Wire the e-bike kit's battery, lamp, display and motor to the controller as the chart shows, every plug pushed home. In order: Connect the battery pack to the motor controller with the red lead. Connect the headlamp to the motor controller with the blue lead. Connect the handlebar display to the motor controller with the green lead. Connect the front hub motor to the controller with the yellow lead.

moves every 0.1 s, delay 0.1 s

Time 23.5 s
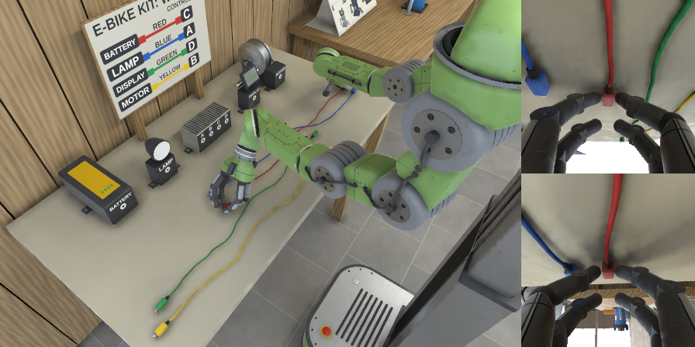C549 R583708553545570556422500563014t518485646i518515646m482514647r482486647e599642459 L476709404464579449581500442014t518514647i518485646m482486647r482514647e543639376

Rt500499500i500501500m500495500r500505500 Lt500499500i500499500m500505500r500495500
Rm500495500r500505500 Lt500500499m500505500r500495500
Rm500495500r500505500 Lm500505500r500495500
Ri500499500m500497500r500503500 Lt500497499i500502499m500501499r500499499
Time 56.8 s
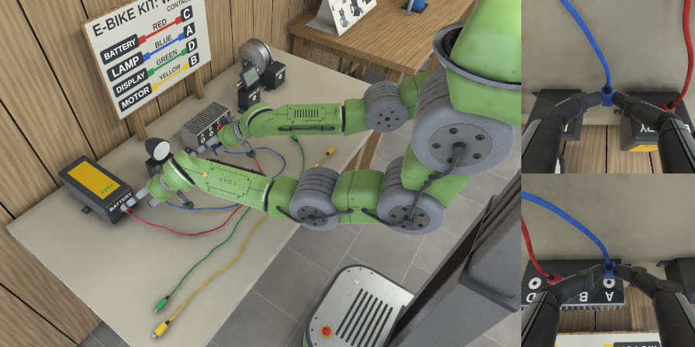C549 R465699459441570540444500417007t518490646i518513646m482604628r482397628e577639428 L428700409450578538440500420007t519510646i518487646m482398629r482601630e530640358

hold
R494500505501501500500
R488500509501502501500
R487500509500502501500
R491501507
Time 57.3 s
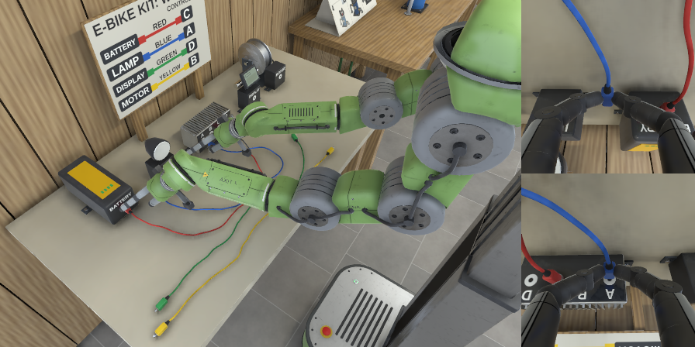C549 R462699461441569542442500419007t518490646i518513646m482604628r482397628e574637428 L428700409450578538440500420007t519510646i518487646m482398629r482601630e531640358

R493500506 L501500500
R495500505
R495500505
R494500505
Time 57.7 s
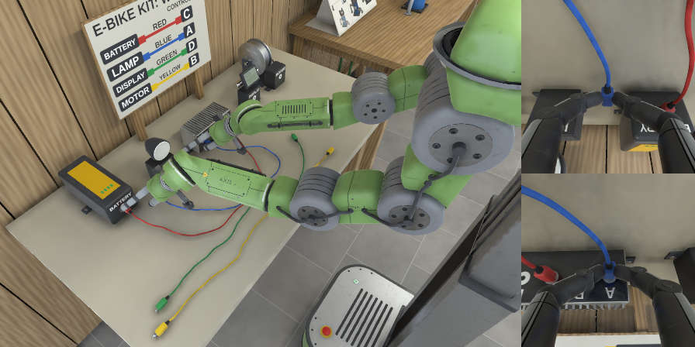C549 R458699464441569542442500419007t519490646i518513646m482604628r482397628e569634430 L428699409450578538440500420007t519510646i518487646m482398629r482601630e531640358

R492500506
R492500507
R493499506
R496500504
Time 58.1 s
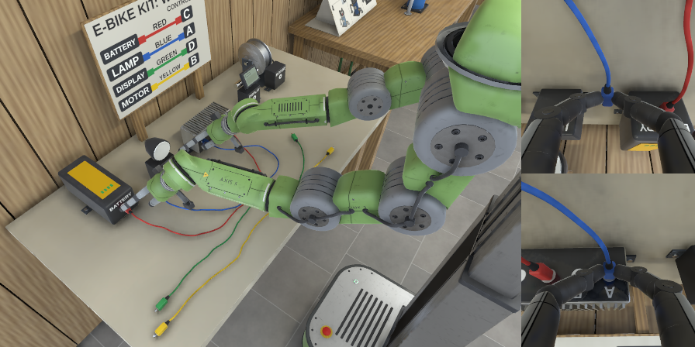C549 R457699465442570542442500419007t519490646i518513646m482604628r482397628e566632430 L428699409450578538440500420007t519510646i518487646m482398629r482601630e530640358

R498500503
R501500501
R502500500
R503500499
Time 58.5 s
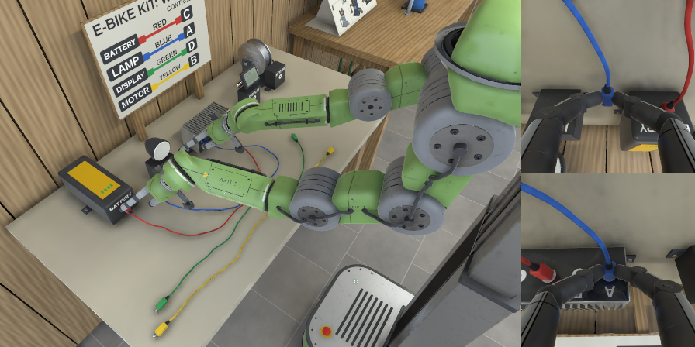C549 R457699465441569542442500419007t519490646i518513646m482604628r482397628e567632430 L428700409450578538440500420007t519510646i518487646m482398629r482601630e530640358

hold
hold
hold
hold
Rt500499497i500489494
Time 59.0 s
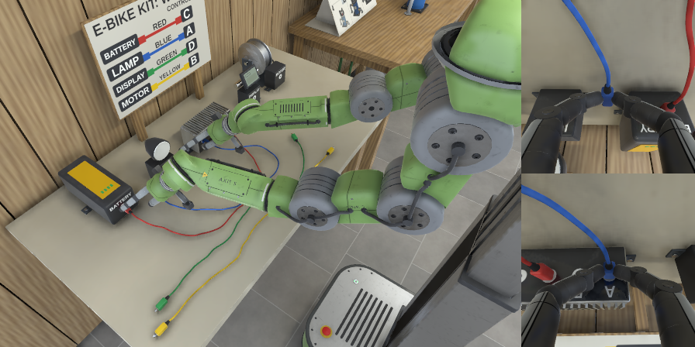C549 R457699464441569542442500419007t519490647i518513646m482604628r482397628e568633430 L428700409450578538440500420007t519510646i518487646m482398629r482601630e531640358

Rt500485498i500508499
Rt500487497i500508498
Rt500484498i500509498
Rt500499501i500508501
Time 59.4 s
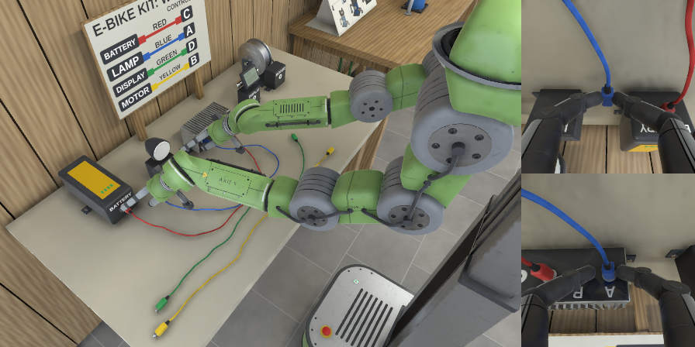C549 R457699464441569542442500419025t519477644i518518644m482604628r482397628e568633430 L428700409450578538440500420007t519510646i518487646m482398629r482601630e531640358

Rt500505502i500503502
Rt500509502i500500503
Rt500506501
Rt500504500 L501500500
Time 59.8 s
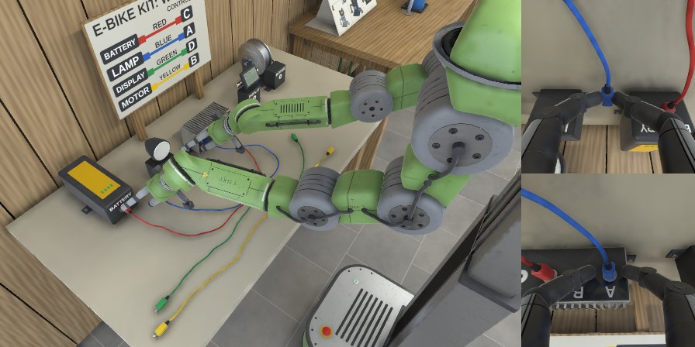C549 R458699464441569542442500419026t519480646i518523646m482604628r482397628e568633430 L428700409450578538440500420007t519510646i518487646m482398629r482601630e531640358

hold
Rt500502499
hold
R502499499t500501501i500497500m500470518r500529518 Lm500499499r500502498
R507494496i500495500m500462519r500538518 L504500504
R514487493i500495500m500464514r500536514 L508500509
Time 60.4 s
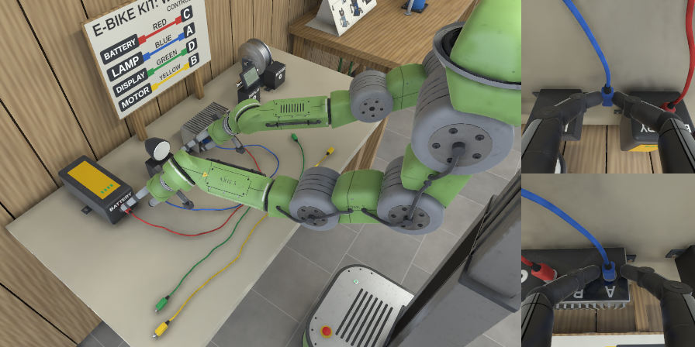C549 R458699464441569542442500419021t519484646i518521647m482598633r482402633e568633430 L428700409450578538440500420007t519510646i518487646m482398629r482601630e531640358

R528480495m500480504r500521504 L513500516r500501499
R539478500m500487501r500514501 L517499522
R545483511m500488500r500513500 L521499526
R545491521m500489500r500513500 L521501526
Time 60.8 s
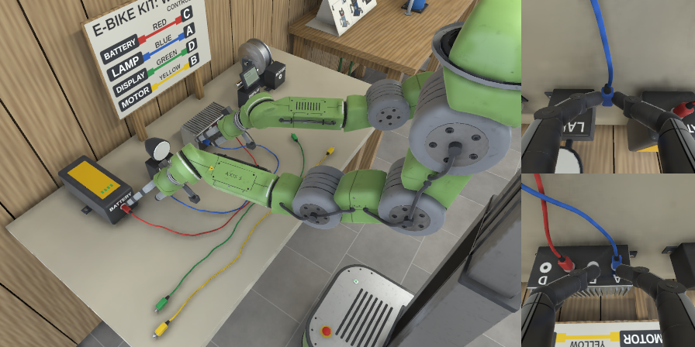C549 R468691462441569542442500419016t519484647i518516647m482561647r482440646e581639428 L432699416450578538440500420007t519510646i518487646m482397628r482603628e533641360

R539497523m500489500r500512500 L517501522
R529499520m500489500r500513500 L512500517
R518500514m500489500r500512500 L508500510
R511501507m500489500r500512500 L505500505
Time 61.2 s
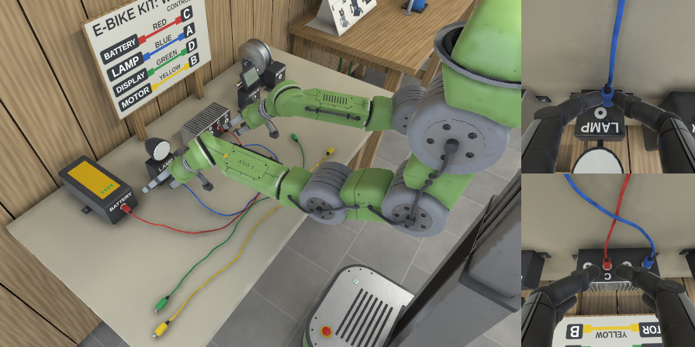C549 R484688471441569542442499419016t519484647i518516647m482547647r482455646e596643430 L439699425450578538440500420007t519510646i518487646m482397628r482603628e536641363

R505500503m500488500r500512500 L503501502
Rm500488500r500512500
Rm500488500r500512500
Rm500487500r500512500
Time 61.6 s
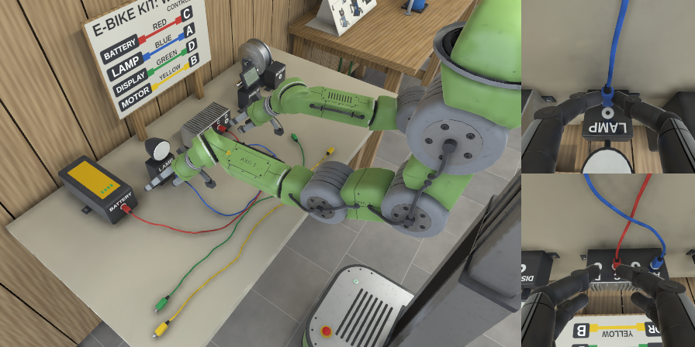C549 R486688473441569542442500419016t519484647i518516647m482533647r482470647e599644430 L440700427450578538440500420007t519510646i518487646m482397628r482603628e537641363

Rm500487500r500511500
Rm500494500r500505500
Rm500494500r500504500
R502501499
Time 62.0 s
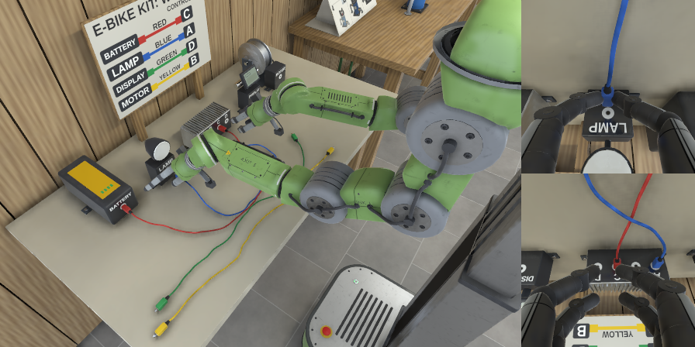C549 R486689473441569542442500419016t519484647i518516647m482519647r482482647e598644430 L440700427450578538440500420007t519510646i518487646m482397628r482603628e537641363

hold
R501500499
hold
hold
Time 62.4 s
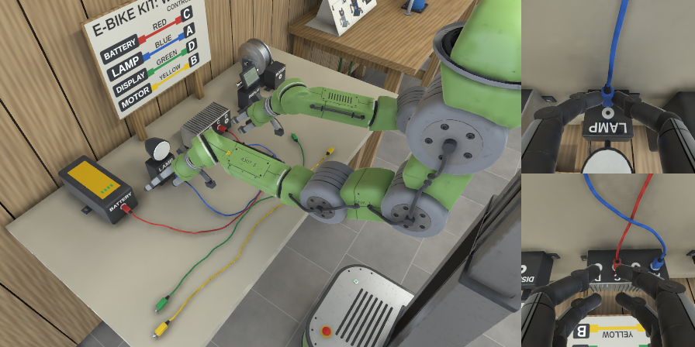C549 R486689473441569542442500419016t519484647i518516647m482516647r482484647e599644430 L440700427450578538440500420007t519510646i518487646m482397628r482603628e537641363

L494500504
L487499509500499499500
L487499510
L491500508
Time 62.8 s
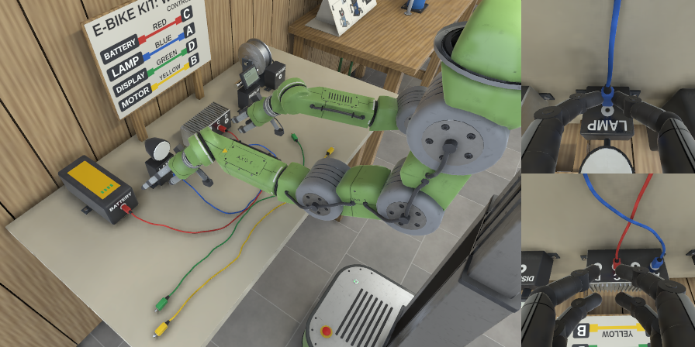C549 R486688473441569542442500419016t519484647i518516647m482516647r482484647e599644430 L437699429450578538440500420007t519510646i518487646m482397628r482603628e534640365

L493500505499500500500
L494499504
L494500504
L493500505
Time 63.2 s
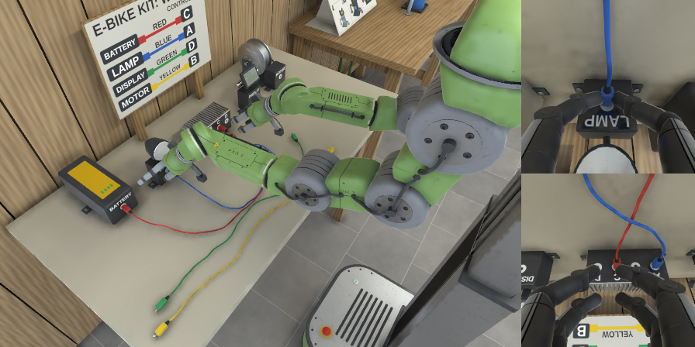C549 R486689473441569542442500419016t519484647i518516647m482516647r482484647e599644430 L434699431451579537440500420007t519510646i518487646m482397628r482603628e529637368

L492499506
L492500506
L493500505
hold
